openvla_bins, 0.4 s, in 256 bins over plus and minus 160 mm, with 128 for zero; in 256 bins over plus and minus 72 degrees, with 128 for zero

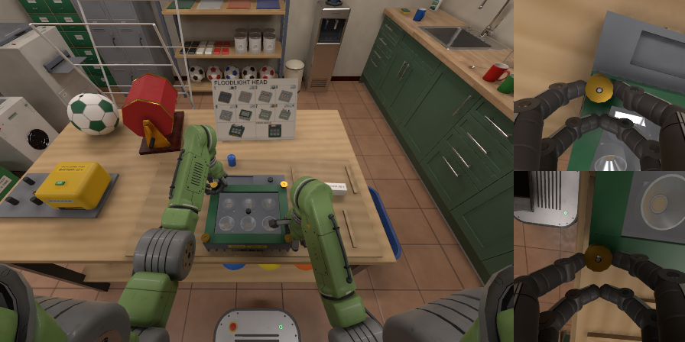R 123 213 672, 0 62 78, -15 -78 61, 22, tips 17 -20 147, 18 18 146, -18 7 143, -18 -7 142. L -160 66 789, 0 62 78, 97 -18 14, 22, tips 19 18 146, 18 -19 146, -18 -5 142, -18 7 142. Base. Head 0 52. Camera 780, 0 -62 -79

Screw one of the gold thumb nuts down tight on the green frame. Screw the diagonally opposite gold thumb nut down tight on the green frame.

128 131 125 128 150 156 48 127 117 132 129 140 132 128 130 129 128 125 129 123 128 128 128 150 156 45 128 140 133 127 110 135 128 123 130 128 134 130 128 128 128 128 128
